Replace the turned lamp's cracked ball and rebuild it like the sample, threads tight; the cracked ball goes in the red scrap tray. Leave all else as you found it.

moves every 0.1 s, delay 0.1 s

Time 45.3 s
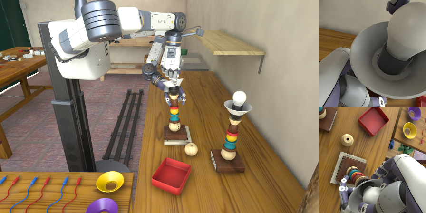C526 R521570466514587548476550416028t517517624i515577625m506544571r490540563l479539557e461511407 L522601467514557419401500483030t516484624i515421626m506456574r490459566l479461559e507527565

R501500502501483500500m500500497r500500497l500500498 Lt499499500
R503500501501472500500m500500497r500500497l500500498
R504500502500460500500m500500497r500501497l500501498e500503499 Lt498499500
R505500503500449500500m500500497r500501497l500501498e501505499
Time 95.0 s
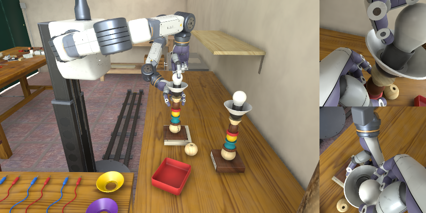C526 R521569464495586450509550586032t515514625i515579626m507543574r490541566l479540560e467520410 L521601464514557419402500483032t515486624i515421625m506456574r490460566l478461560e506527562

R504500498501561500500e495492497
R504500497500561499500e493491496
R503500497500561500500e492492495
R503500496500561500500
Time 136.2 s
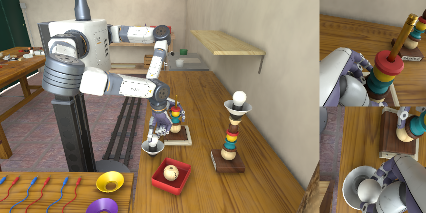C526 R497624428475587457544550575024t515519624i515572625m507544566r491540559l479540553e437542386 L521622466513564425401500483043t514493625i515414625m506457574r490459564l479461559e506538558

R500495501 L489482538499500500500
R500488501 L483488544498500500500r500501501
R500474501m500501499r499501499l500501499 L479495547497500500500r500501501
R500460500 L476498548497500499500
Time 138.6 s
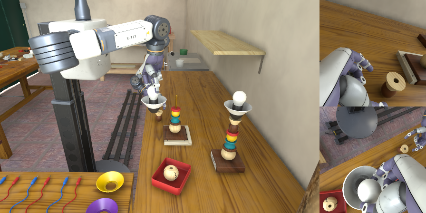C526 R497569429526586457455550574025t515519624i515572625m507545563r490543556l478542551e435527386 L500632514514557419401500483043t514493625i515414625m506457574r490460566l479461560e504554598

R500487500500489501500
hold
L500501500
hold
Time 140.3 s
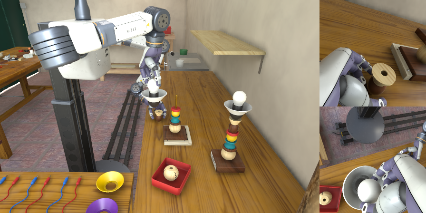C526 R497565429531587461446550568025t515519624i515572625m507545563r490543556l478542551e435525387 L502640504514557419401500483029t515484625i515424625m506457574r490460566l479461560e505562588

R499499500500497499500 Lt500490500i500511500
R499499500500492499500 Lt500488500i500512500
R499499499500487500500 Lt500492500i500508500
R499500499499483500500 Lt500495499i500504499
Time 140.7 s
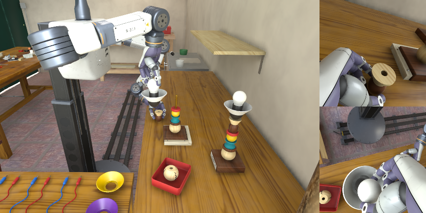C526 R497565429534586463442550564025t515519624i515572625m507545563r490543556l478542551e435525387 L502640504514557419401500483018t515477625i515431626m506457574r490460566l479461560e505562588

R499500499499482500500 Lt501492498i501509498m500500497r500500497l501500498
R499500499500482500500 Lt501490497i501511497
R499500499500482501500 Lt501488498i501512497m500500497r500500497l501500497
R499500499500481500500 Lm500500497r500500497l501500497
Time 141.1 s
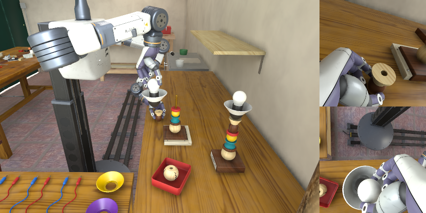C526 R497565429542586473427550547025t515519624i515572625m507545563r490543556l478542551e434526386 L502640504514557419401500483017t515476624i515432625m507457571r490460563l479461558e505562588

R500500499500481500500 L500496500i502512497m500500497r500500497
R499500498500482500500 L500488500t501488497m500500497r500500497l500500498
R499500498500483500500 L501475499t501487497m500500497r500500497l500500498
R499499499500485500500e497499499 L502460496m500500497l500500498
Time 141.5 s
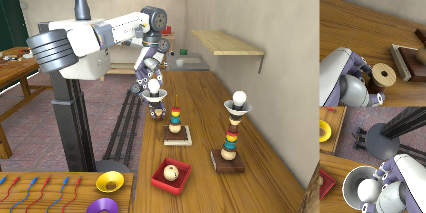C526 R497565429548586485418550526025t515519624i515572625m507545563r490543556l478542551e433527386 L502637504514557419401500483017t515476625i515432625m507457567r490460560l479461555e506558589

R500499500500489500500 L504450492i501513497m500500497r500499498l500499498
L506446488t501487497
R500500500 L509447483t501486496i502514496m500499498l500499499
L512448478500500501500r499499499l500499499
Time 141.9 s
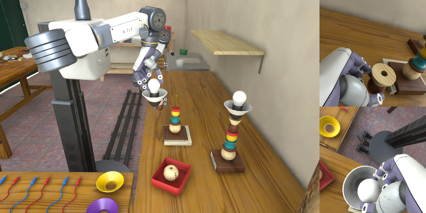C526 R497565429550586491415550515025t515519624i515572625m507545563r490543556l478542551e433526386 L504617500514557419401500483016t515476624i515432625m507457564r491460558l479460552e507542589

L513449475i502515496m500499499e499452484
L513450474t501485496r500499499l500499499e497448482
L513451474t501485497r500498499l500499499e493448481
L514453474e490450483
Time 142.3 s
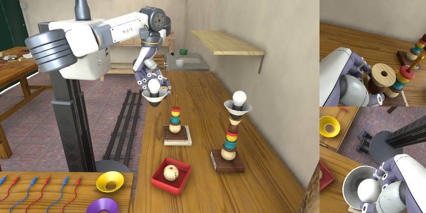C526 R497565429550586491415550515025t515519624i515572625m507545563r490543556l478542551e433526386 L509596490514557419401499483017t515476624i515432625m507455563r490459557l478459551e506521583

L516460470e488456478
L519470464e489466472
L520483461e492480467
L520493461e495491467
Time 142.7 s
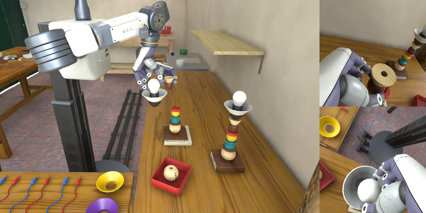C526 R497565429550586491415550515025t515519624i515572625m507545563r490543556l478542551e433526386 L516582476514557419401499483017t515476624i515432625m507455563r490457556l478458551e502507572

L517502468e498501472
L511507480
L505508491
L502504498
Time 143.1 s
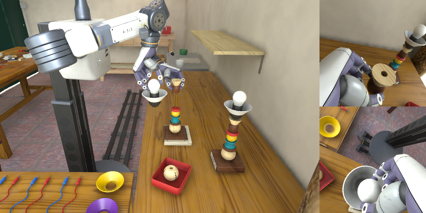C526 R497565429549586491415550515025t515519624i515572625m507545563r490543556l478542551e433526386 L521583465513557419401499483017t515476624i515432625m507455563r490457556l478458551e502509564

hold
hold
hold
hold
L499501501
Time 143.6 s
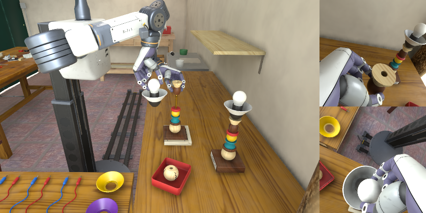C526 R497565429550586491415550515025t515519624i515572625m507545563r490543556l478542551e433526386 L522583465514557419401499483017t515476624i515432625m507455563r490457556l478458551e502509564

L498502502
L497502502
L497502502
L498503501
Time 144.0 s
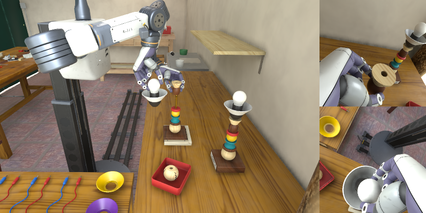C526 R497565429550586491415550515025t515519624i515572625m507545563r490543556l478542551e433526386 L521584465514557419401499483017t515476624i515432625m507455563r490457556l478458551e502509564

L499503500
L499504500
L499504500
L499505500
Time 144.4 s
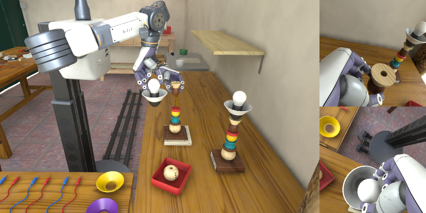C526 R497565429550586491415550515025t515519624i515572625m507545563r490543556l478542551e433526386 L520585466514557419401500483017t515476624i515432625m507455563r490457556l478458551e502510564

L500500500
hold
hold
L500500499
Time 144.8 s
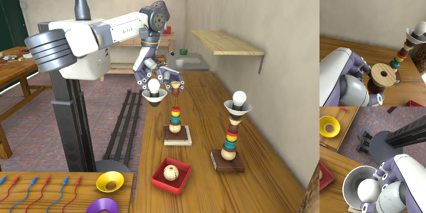C526 R497565429550586491415550515025t515519624i515572625m507545563r490543556l478542551e433526386 L520585466514557419401499483017t515476624i515432625m507455563r490457556l478458551e502510564

hold
hold
L500498500
L500496500
L500495500500500499500
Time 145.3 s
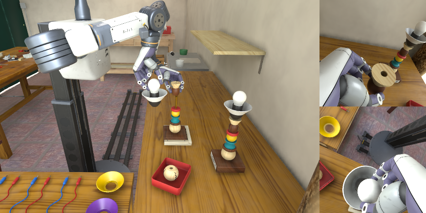C526 R497565429550586491415550515025t515519624i515572625m507545563r490543556l478542551e433526386 L520584465514557419401499483017t515476624i515432625m507455563r490457556l478458551e502509564

L500495500
hold
hold
hold
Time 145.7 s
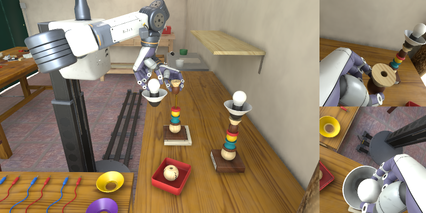C526 R497565429550586491415550515025t515519624i515572625m507545563r490543556l478542551e433526386 L520583465514557419401500483017t515476624i515432625m507455563r490457556l478458551e501508564

L500501500500500501500
L500502500500500502500
L501503500500500503500
L501504500501500503500
L501503500
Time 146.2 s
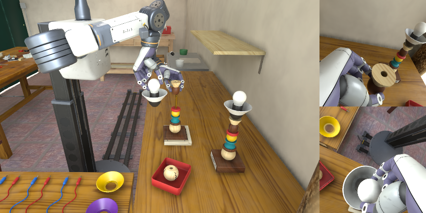C526 R497565429550586491415550515025t515519624i515572625m507545563r490543556l478542551e433526386 L521584465512558419402497483017t515476624i515432625m507455563r490457556l478458551e502509564

L500503500
L500503500
L500504500
L500505500t500485496
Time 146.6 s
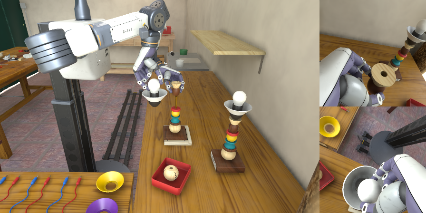C526 R497565429550586491415550515025t515519624i515572625m507545563r490543556l478542551e433526386 L521585465512558420402497483017t515476624i515432625m507455563r490457556l478458551e502509564

L500500500
hold
hold
hold
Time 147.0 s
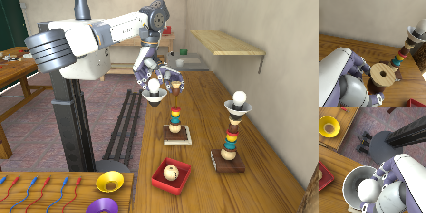C526 R497565429550586491415550515025t515519624i515572625m507545563r490543556l478542551e433526386 L521585465512558420402497483017t514476624i515432625m507455563r490457556l478458551e502509564

hold
hold
hold
L500497499499500500500
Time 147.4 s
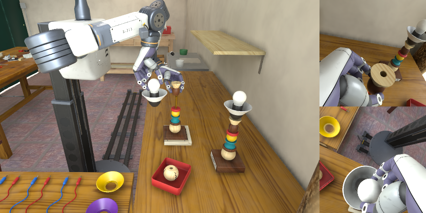C526 R497565429550586491415550515025t515519624i515572625m507545563r490543556l478542551e433526386 L521585465512558420402497483017t514476624i515432625m507455563r490457556l478458551e502509564

L500494500
hold
L500497500
hold
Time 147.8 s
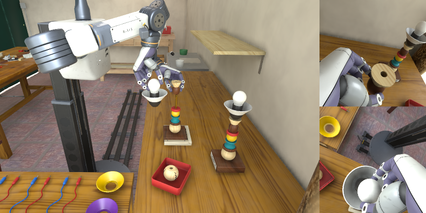C526 R497565429550586491415550515025t515519624i515572625m507545563r490543556l478542551e433526386 L521583465512558419402496483017t514476624i515432625m507455563r490457556l478458551e501508564

hold
hold
L500501500
L499502501
L499503501
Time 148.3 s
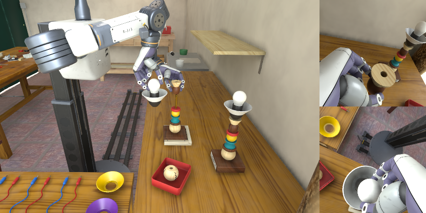C526 R497565429550586491415550515025t515519624i515572625m507545563r490543556l478542551e433526386 L521583465512558419402496483017t514476624i515432625m507455563r490457556l478458551e501508564

L499504501
L499504500
L500503500
L500503500
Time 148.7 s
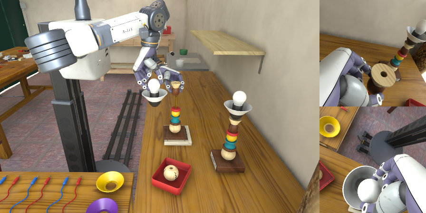C526 R497565429550586491415550515025t515519624i515572625m507545563r490543556l478542551e433526386 L520585465512558419402496483017t514476624i515432625m507455563r490457556l478458551e502509564

L500504500500500501500
L500500500500500500500
hold
hold
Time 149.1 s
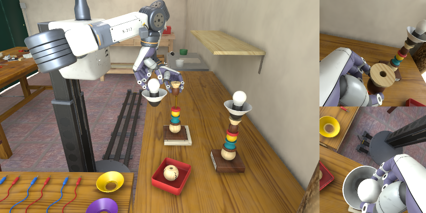C526 R497565429550586491415550515025t515519624i515572625m507545563r490543556l478542551e433526386 L520585466512558419402497483017t514476624i515432625m507455563r490457556l478458551e502509564

hold
hold
hold
L500500500500500501500
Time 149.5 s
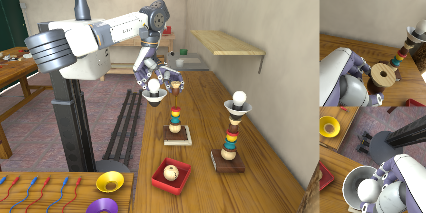C526 R497565429550586491415550515025t515519624i515572625m507545563r490543556l478542551e433526386 L520585466512558419402497483017t514476624i515432625m507455563r490457556l478458551e502509564

L500497500
L500494500
hold
hold
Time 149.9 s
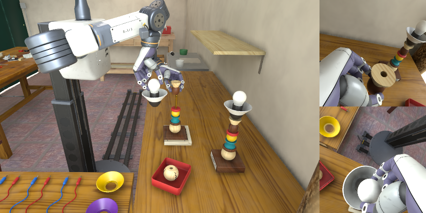C526 R497565429550586491415550515025t515519624i515572625m507545563r490543556l478542551e433526386 L520583466511558419402496483017t514476624i515432625m507455563r490457556l478458551e501508565

hold
hold
L501500499
L502501498
L502502498
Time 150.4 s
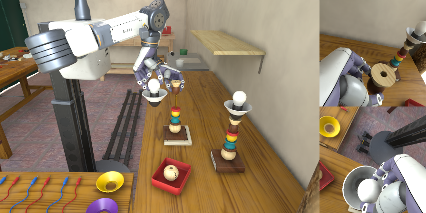C526 R497565429550586491415550515025t515519624i515572625m507545563r490543556l478542551e433526386 L521583465511558419402496483017t514476624i515432625m507455563r490457556l478458551e501508564

L502503498
L502503498
L501503499
L500503500
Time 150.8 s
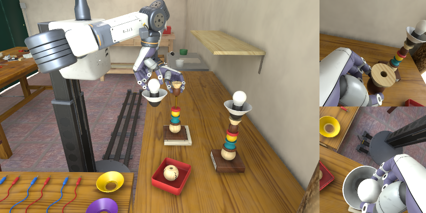C526 R497565429550586491415550515025t515519624i515572625m507545563r490543556l478542551e433526386 L521585464511558419402496483017t514476624i515432625m507455563r490457556l478458551e502509564

L500503500t502485497
L500503500
L500504500
hold
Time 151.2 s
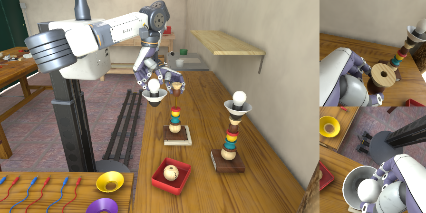C526 R497565429550586491415550515025t515519624i515572625m507545563r490543556l478542551e433526386 L521586464511558419402496483017t514476624i515432625m507455563r490457556l478458551e502510563

L500502500
hold
hold
hold
L500504501
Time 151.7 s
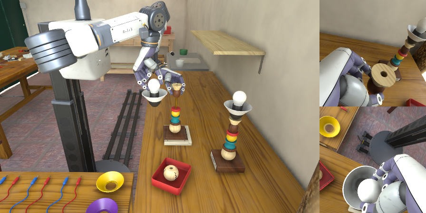C526 R497565429550586491415550515025t515519624i515572625m507545563r490543556l478542551e433526386 L521587464511558419402496483017t514476624i515432625m507455563r490457556l478458551e502511563

L500509501
L500513500
L500514500
L499515500
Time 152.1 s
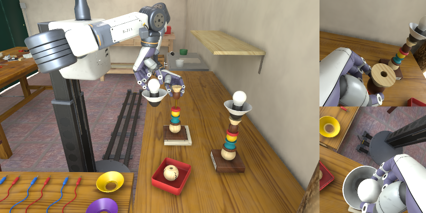C526 R497565429550586491415550515025t515519624i515572625m507545563r490543556l478542551e433526386 L521590465511558419402496483017t514476624i515432625m507455563r490457556l478458551e503514562

L500515500
L500517500
L500518501
L499515500
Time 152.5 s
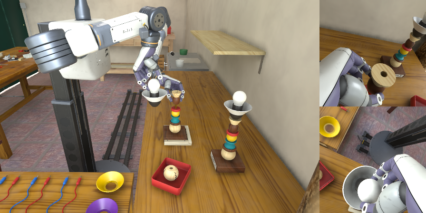C526 R497565429550586491415550515025t515519624i515572625m507545563r490543556l478542551e433526386 L521597465511558419402496483017t514476624i515432625m507455563r490457556l478458551e504520561

L500510500
L500505500
hold
hold
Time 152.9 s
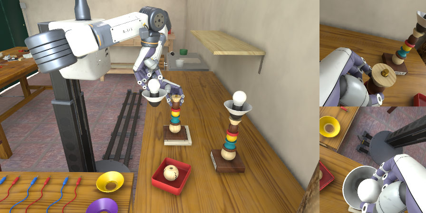C526 R497565429550586491415550515025t515519624i515572625m507545563r490543556l478542551e433526386 L521601465511558419402496483017t514476624i515432625m507455563r490457556l478458551e505522560

L500500500t502488498i502511498
Lt501496499i501504499
Lt500501500i500499500
Lt500503500i500497500
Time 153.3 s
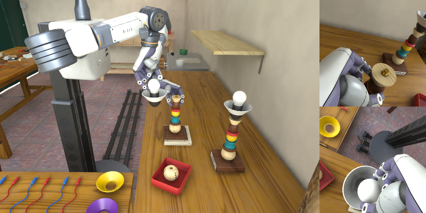C526 R497565429550586491415550515025t515519624i515572625m507545563r490543556l478542551e433526386 L521601465511558419402496483019t515477624i515431625m507455563r490457556l478458551e505522560

Lt500505500i500495500
Lt500516500i500484500m500501505r500500503l500502504
Lt500512500i500487500m500502507r500501504l500501503
Lm500502507r500502507l501502506
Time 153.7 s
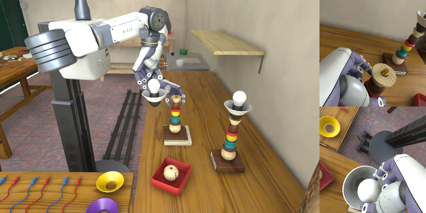C526 R497565429550586491415550515025t515519624i515572625m507545563r490543556l478542551e433526386 L521601465511558419402496483037t514489625i515417626m507457567r490458559l478460553e505522560

Lm500500506
Lr500500503l500500503
Lm500499503r500500502l500500502
Lr500500502
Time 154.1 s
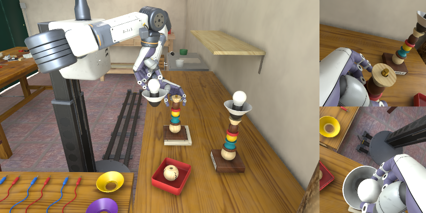C526 R497565429550586491415550515025t515519624i515572625m507545563r490543556l478542551e433526386 L521601465511558419402496483040t515491624i515415626m507457574r490459564l478461558e505522560

R500500501 L500500501
R504500505500498500500 L499498507r500501501l501500501
R508500512500495500500 L497496516
R516499523500491500500 L496493528e502493526
R522499533500487500500 L494491535
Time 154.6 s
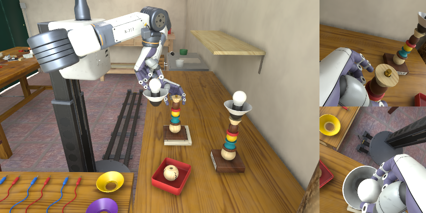C526 R499565432550586494414550511025t515519624i515572625m507545563r490543556l478542551e438525388 L521600469511558419402496483040t515491624i515415626m507457574r490460566l479461559e505520565

R527499540500484500500 L494490531499500500500
R529500542500483500500e540491525 L493490521498498499500
R529500541500483500500e540492528 L493493512494495497500
R528500539500483500500e537493529 L494494505490491495500
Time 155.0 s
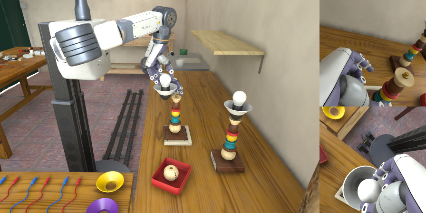C526 R510565449550587505414550492025t515519624i515572625m507545563r490543556l478542551e454522397 L518596480514556418402496481040t515491624i515415625m507457574r490460566l479461559e506518573

R525500534500485499500e530495526 L494496502487489494500
R520501527500488499500 L493495499486489493500
R512503518500492499500 L492495497486489493500
R505506509 L492494495487489493500
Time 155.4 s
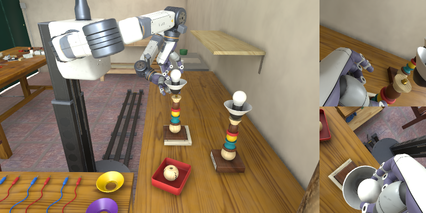C526 R520565462548587514417550475025t515519624i515572625m507545563r490543556l478542551e465521406 L516593481530539413406500467040t515491624i515415625m507457574r490460566l479461559e507529569

R502505503 L492494494487489493500
L492495494487489493500
L493495494487488493500
L493495495487489493500e495537482
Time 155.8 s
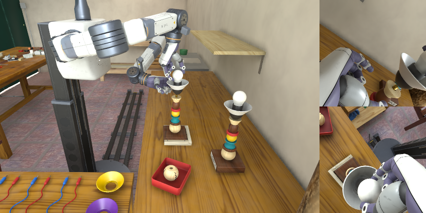C526 R521567464548586515418551474025t515519624i515572625m507545563r490543556l478542551e465522407 L514590478547519414412501453040t515491624i515415625m507457574r490460566l479461559e507540560

L493495495488490493500e495539489
L494496496490491495500e495535493
L497497497494495497500e496522496
L499499499
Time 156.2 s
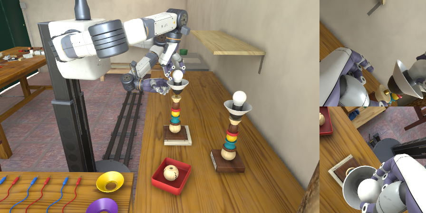C526 R521567464548586515418551474025t515519624i515572625m507545563r490543556l478542551e465522407 L512587477559502419419500441040t515491624i515415625m507457574r490460566l479461559e505554557

L500500500499500499500
hold
L500500500
R499500499
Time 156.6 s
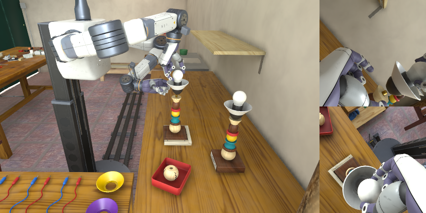C526 R521567464548586515418551474025t515519624i515572625m507545563r490543556l478542551e465522407 L512587477560500420420500440040t515491624i515415625m507457574r490460566l479461559e505554557

R498501500
R498502500
R498503500
R498504500
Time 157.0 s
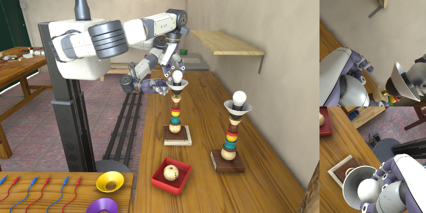C526 R520567463548586515418551474025t515519624i515572625m507545563r490543556l478542551e465522406 L512587477560500420420500440040t515491624i515415625m507457574r490460566l479461559e505554557

R498505500
R499504500
R500503500
R500502500
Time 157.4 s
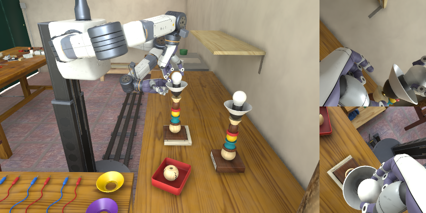C526 R520569463548586515418551474025t515519624i515572625m507545563r490543556l478542551e465523406 L512587477560500420420500440040t515491624i515415625m507457574r490460566l479461559e505554557

R500501500
hold
hold
R499500500500506500500
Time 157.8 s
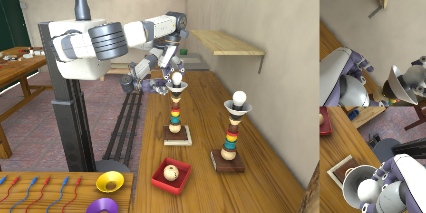C526 R520569464548586515418550474025t515518624i515572625m507545563r490543556l478542551e465523406 L512587477560500420420500440040t515491624i515415625m507457574r490460566l479461559e505554557

R499500501500513500500
R499500502500526500500e502496503
R500500504501538500500
R501500505500550500500i501486497e504494506
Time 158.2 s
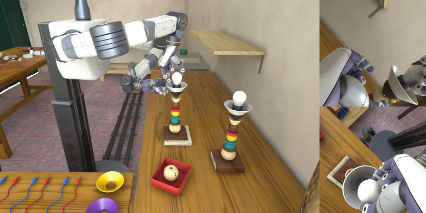C526 R520569464550587498414550502025t514518624i516572625m507545563r490543556l478542551e466522407 L512587477560500420420500440040t515491624i515415625m507457574r490460566l479461559e505554557

R502500505500558500500e504495506
R503500504500562500500e503493506
R504499504501562500500e501495503
R504499502500561500500e500492503
